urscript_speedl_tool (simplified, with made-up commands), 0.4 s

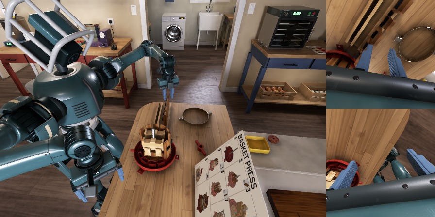R -196 500 261, 1 100 0, -83 1 -55, 106. L 17 524 799, 1 100 0, 94 -1 34, 34. Base. Camera 1504, -1 61 80, 100 2 0

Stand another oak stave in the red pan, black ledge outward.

right: speedl(in_tool([0.000, 0.000, 0.000, 0.00, 0.00, 0.00]), a=5)
right: rq_move(10)
left: speedl(in_tool([0.185, 0.059, 0.034, 0.00, 0.00, 0.97]), a=5)
left: rq_move(177)
set_base([0.000, 0.000, 0.000])
